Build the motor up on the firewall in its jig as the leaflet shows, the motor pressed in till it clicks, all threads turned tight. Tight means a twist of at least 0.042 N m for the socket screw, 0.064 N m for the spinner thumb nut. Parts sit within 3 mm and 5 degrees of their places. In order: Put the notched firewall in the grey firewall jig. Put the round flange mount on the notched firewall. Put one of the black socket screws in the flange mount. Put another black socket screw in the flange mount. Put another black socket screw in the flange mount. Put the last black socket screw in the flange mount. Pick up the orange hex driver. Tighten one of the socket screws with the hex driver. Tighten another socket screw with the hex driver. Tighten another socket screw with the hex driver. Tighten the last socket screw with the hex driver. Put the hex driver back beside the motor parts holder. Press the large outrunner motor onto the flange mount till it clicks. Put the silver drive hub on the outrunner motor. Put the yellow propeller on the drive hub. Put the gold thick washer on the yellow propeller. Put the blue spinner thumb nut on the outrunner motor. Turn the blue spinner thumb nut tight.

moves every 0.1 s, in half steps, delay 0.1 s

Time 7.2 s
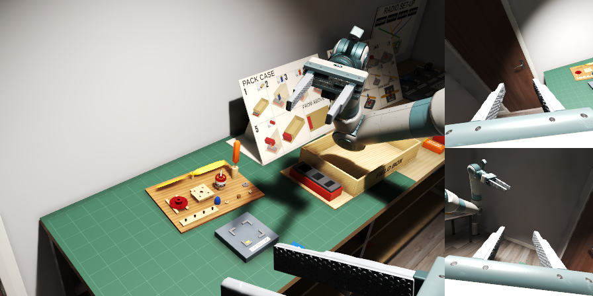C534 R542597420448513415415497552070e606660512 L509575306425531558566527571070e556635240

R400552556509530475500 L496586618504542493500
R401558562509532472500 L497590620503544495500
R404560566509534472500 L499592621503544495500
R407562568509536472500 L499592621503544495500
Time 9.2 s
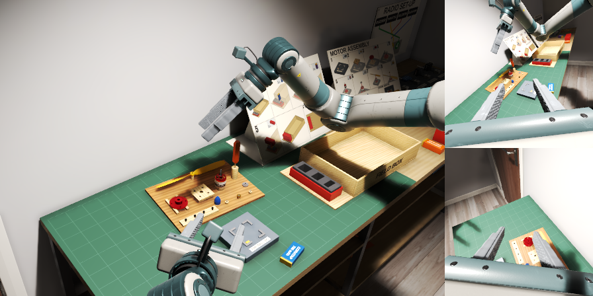C534 R494642473435574484493515599070e595646516 L505647394527535590595509469070e544676302

R509546566510534473500e480486494 L497594606494540494500e457484608
R516542563512534472500e483474503 L497594606493540496500e454476613
R521540559512534472500e487460516 L498592604492542497500e444458602
R529536558510534471500e492450523 L499588600494542498500e436444597
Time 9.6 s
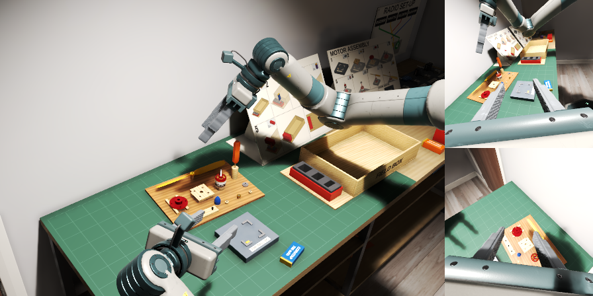C534 R495651484446584500514509599070e593643516 L504664413550535579584504446070e537673318

R536532555510532473500e497446527 L497582592494542498500e435434598
R537526546508528477500e498452525 L499568571494540498500e434424596
R534518535508524481500e498462518 L500550550494538498500e438420586
R524508521e496476509 L501530527494528498500e453434560
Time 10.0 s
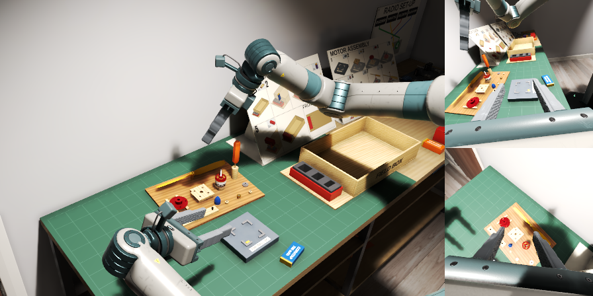C534 R499655491458590511529503596070e593635520 L504674425565536567571502430070e528663333

hold
hold
R503498499
L501498498
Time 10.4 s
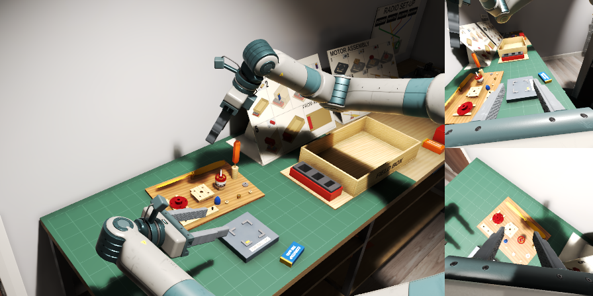C534 R502656493462591514534500594070e593634521 L504677427572537559564500423070e525658337

hold
hold
hold
R501498496
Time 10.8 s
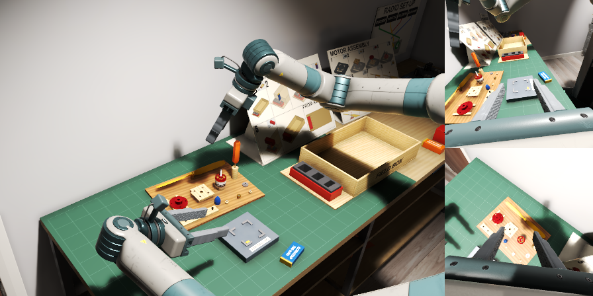C534 R501656494462591514534500594070e593634521 L504677427571537559564500423070e524658337

R499498494 L501496496
hold
R501498496
hold
L502498497
hold
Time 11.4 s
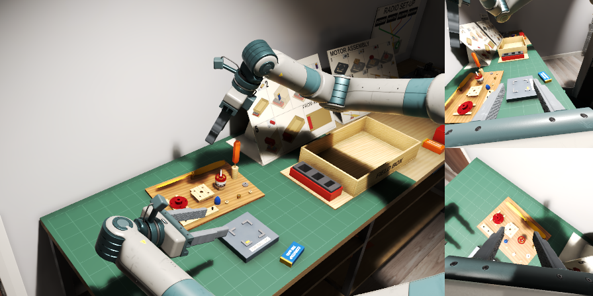C534 R501656493462591514534500594070e593634521 L504677427571537559564500423070e524658337

hold
R499516494497512491500e483484496
R497536493492526483500e471470493
R489568488488536475500e459458490
R483594486487542472500e454470479
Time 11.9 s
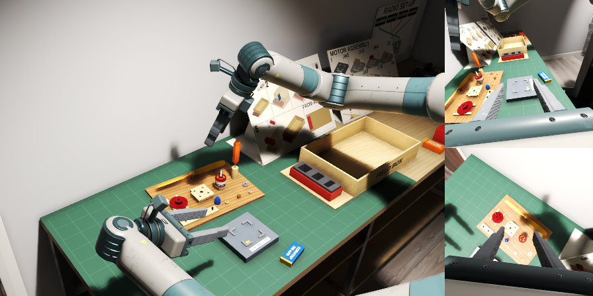C534 R500663492471595514545500589070e590631520 L504677427571537559564500423070e524658336

R481612482484542473500
R479620481484544473500
R477624480482542476500
R477622477482542476500
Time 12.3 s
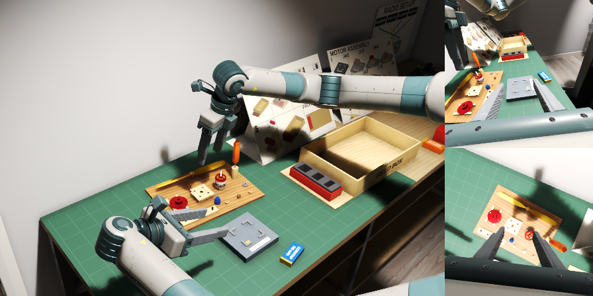C534 R497679490487599511562500578070e583632514 L504677427571537559564500423070e524658336

R480606480478542478500
R486586481480542480500
R492562487484530487500
R497544491
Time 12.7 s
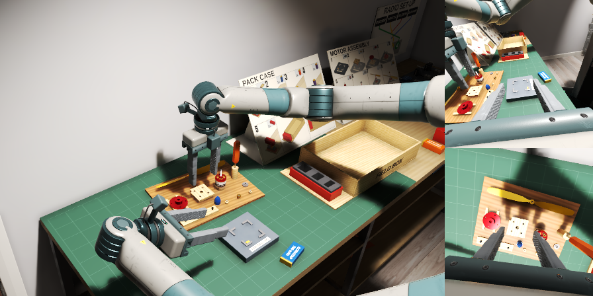C534 R494694488499600501578500563070e577637506 L504677427571537559564500423070e524658336

R501528496497508498500
R502518497
hold
R501504498
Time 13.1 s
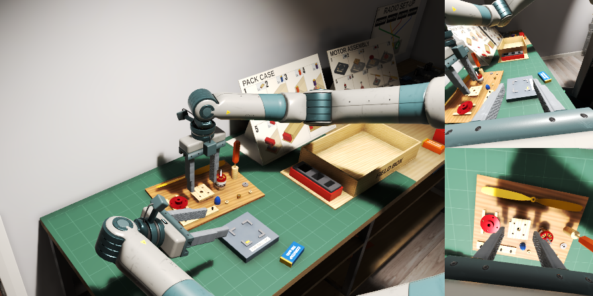C534 R494698487501600500580500560070e577638505 L504677427571537559564500423070e525658336

hold
hold
hold
R503510499
R502524501
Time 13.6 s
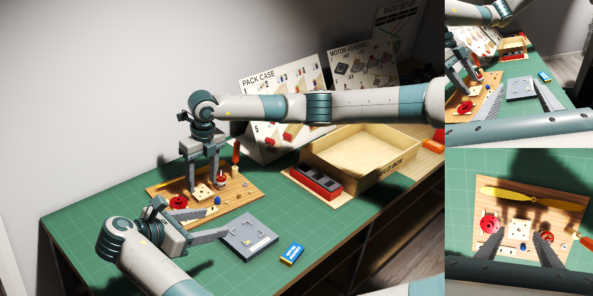C534 R493698487500600500580500560070e577639505 L504677427571537559564500423070e524658336

R502532501
R499530502
R500522500
R503516499
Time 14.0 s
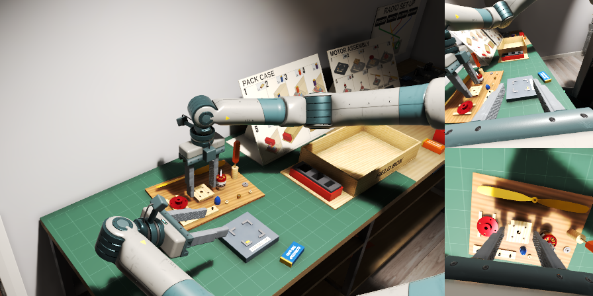C534 R493703488501600500580500560070e577640504 L504677427571537559564500423070e524658336

R503510499
R503506499
hold
hold
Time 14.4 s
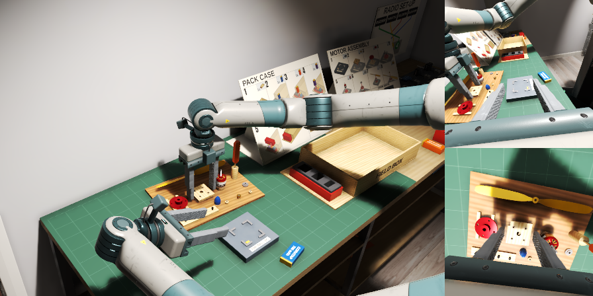C534 R493705488500600500580500560070e577641504 L504677427571537559564500423070e524658336

R501500498500500500494
hold
R501498498500500500494
hold
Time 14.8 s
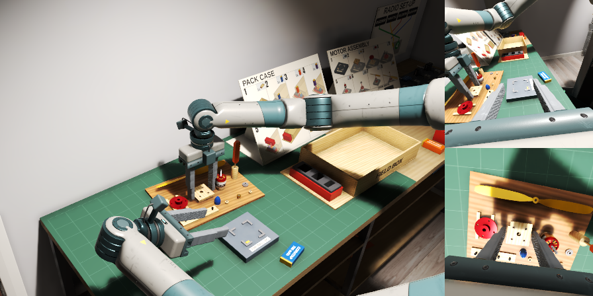C534 R493705488501600500580500560058e577641503 L504677427571537559564500423070e524658336

R503498499500500500494
hold
R503496499
R503494499
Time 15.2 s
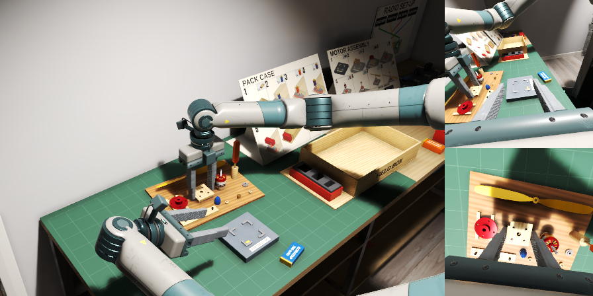C534 R493705488501600500580500560058e577641503 L504677427571537559564500423070e524658336

R501490498
R501482498
R501474498
R501462498
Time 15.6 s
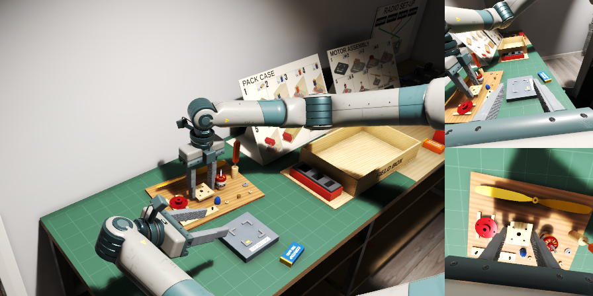C534 R493704488501600500580500560058e577640504 L504677427571537559564500423070e524658336

R503454499
R503462499
R501474498
hold
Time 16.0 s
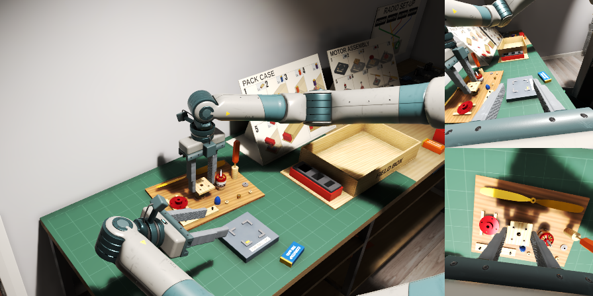C534 R493698488500600500580500560058e577638505 L504677427571537559564500423070e524658336

hold
hold
hold
hold
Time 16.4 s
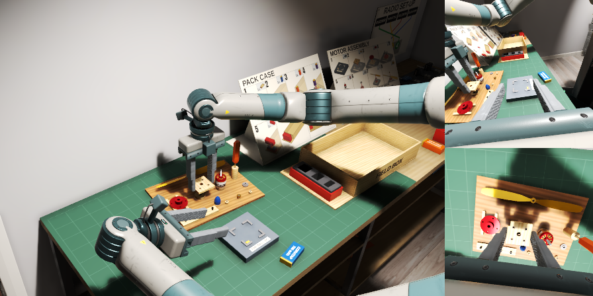C534 R493698488501600500580500560058e576638505 L504677427571537559564500423070e524658336

hold
R504498498
hold
hold
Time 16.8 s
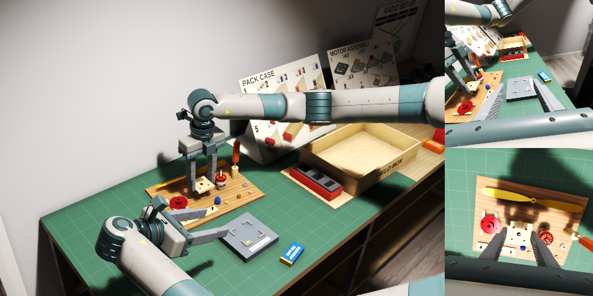C534 R493698488501600500580500560058e576638505 L504677427571537559564500423070e524658336

hold
R508496491500484500500
R515496484500470500500
R523496472500456500500
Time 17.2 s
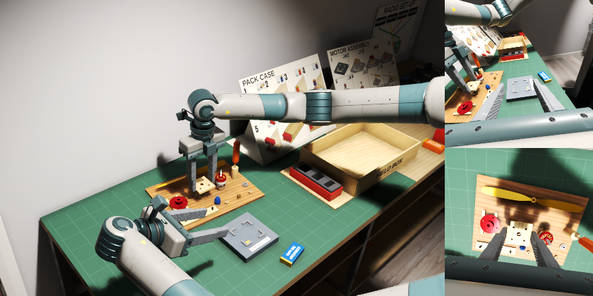C534 R494698487501600500576500565058e577638505 L504677427571537559564500423070e524658336

R532494463500452500500
R537494455500450500500
R540494450498448499500
R541494448498448499500
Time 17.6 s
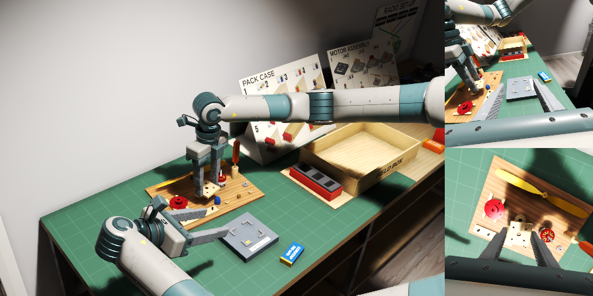C534 R499697480501600500554500584058e579639507 L504677427571537559564500423070e524658336

R543494447498448499500
R543494447498450499500
R543494447498448499500
R544496448498448499500
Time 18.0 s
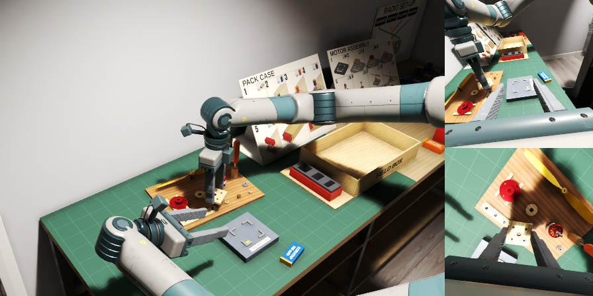C534 R505697473501600500533500595058e581639509 L504677427571537559564500423070e524658336

R544494448500448500500
R544494448500450500500
R543494447498450499500
R543496447498450499500e502510494
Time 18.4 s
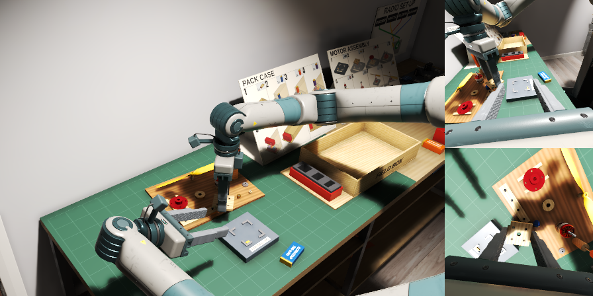C534 R511696465501600500506500600058e582640509 L504677427571537559564500423070e524658336

R543496447498448499500
R543496447500448500500
R543494447500448500500
R543494447500450500500e491488499
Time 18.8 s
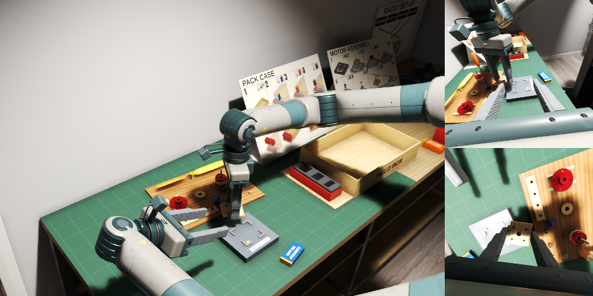C534 R518696456501600500475500597058e583641509 L504677427571537559564500423070e524658336

R543494447498450499500e488476504
R540494450498450499500e486474503
R540494454498448499500
R534494460498448499500
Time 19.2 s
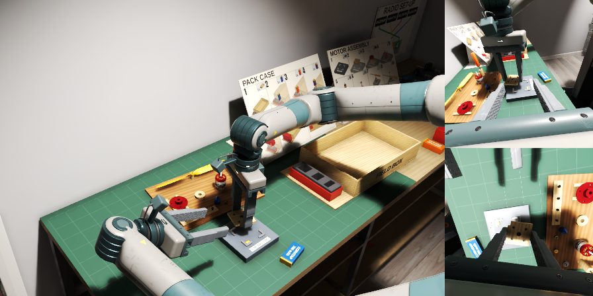C534 R523695449501600500453500588058e581638510 L504677427571537559564500423070e524658336

R528498466500452500500
R520506477500464500500
R512514486
R506518494
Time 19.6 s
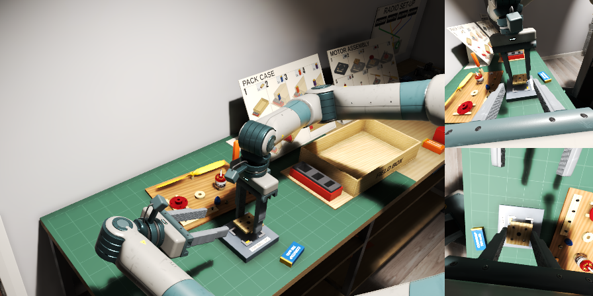C534 R526696445501600500435500576058e580637509 L504677427571537559564500423070e524658336

R503516499
hold
hold
R501500498
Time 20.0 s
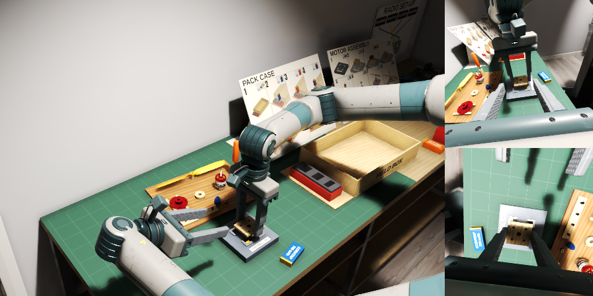C534 R526698445501600500435500576058e581638509 L504677427571537559564500423070e524658336

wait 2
R500508500
R498516503503500499500
R498520503
R498516503
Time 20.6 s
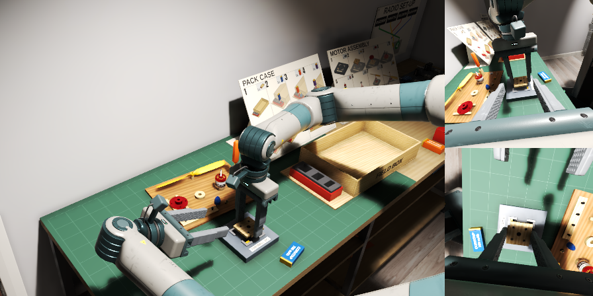C534 R526700445501600501435500576058e581639508 L504677427571537559564500423070e524658336

R499512502
R500508500
R503506499
R503506499
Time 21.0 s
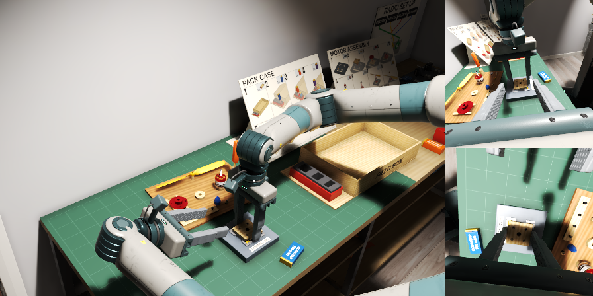C534 R526702446501600501435500576058e581640508 L504677427571537559564500423070e524658336

R503506499
hold
R501504498
R501502498
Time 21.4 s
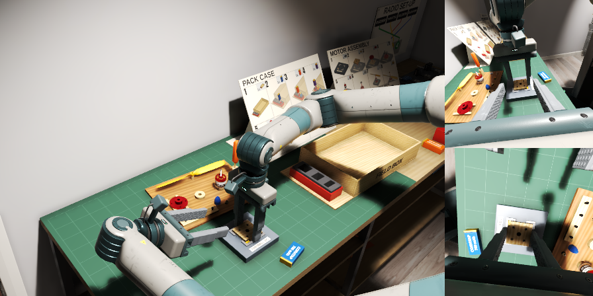C534 R526703446501600501435500576058e581640508 L504677427571537559564500423070e524658336

hold
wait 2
R503500499
R503502499499500502500
hold
